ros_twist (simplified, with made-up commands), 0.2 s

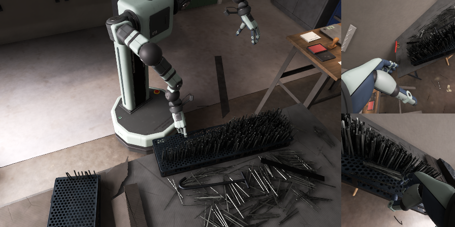R 517 -204 74, 21 24 -95, 72 -70 -2, 20, tips 14 23 90, 13 76 99, 5 37 62, -8 34 55. L 504 222 409, 0 0 -100, -100 0 0, 81, tips 13 10 103, 18 -89 104, 3 -89 105, -11 -90 102. Base. Camera 987 -880 1161, -42 49 -76, 73 68 4

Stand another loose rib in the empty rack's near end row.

right_twist: {linear: {x: 0.006, y: -0.036, z: -0.005}, angular: {x: 0.10, y: -0.13, z: -0.07}}
right_gripper: {position: 0.019}
right_thumb: {thumb_x: 0.000, thumb_y: 0.000, thumb_z: 0.000}
right_index: {index_x: 0.000, index_y: 0.000, index_z: 0.000}
right_middle: {middle_x: 0.000, middle_y: 0.000, middle_z: 0.000}
right_ring: {ring_x: 0.000, ring_y: 0.000, ring_z: 0.000}
left_twist: {linear: {x: 0.000, y: 0.000, z: 0.000}, angular: {x: 0.00, y: 0.00, z: 0.00}}
left_gripper: {position: 0.081}
left_thumb: {thumb_x: 0.000, thumb_y: 0.000, thumb_z: 0.000}
left_index: {index_x: 0.000, index_y: 0.000, index_z: 0.000}
left_middle: {middle_x: 0.000, middle_y: 0.000, middle_z: 0.000}
left_ring: {ring_x: 0.000, ring_y: 0.000, ring_z: 0.000}
cmd_vel: {linear: {x: 0.000, y: 0.000}, angular: {z: 0.00}}
